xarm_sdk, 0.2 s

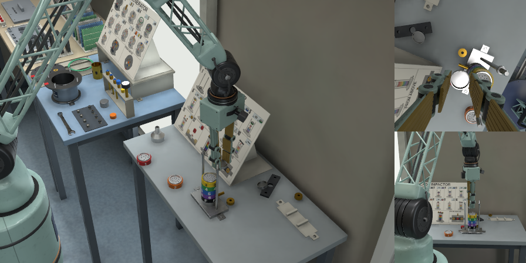R 673 -220 1024, 2 -1 -100, -97 -26 -1, 37. Camera 6 -1200 2047, 40 68 -61, 86 -51 0
arm.set_servo_cartesian([673.3, -220.4, 1023.7, -179.3, -1.0, -74.8])
arm.set_gripper_position(178)

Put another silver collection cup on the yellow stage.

arm.set_servo_cartesian([642.5, -222.2, 1023.6, -179.9, 0.0, -74.9])
arm.set_gripper_position(162)
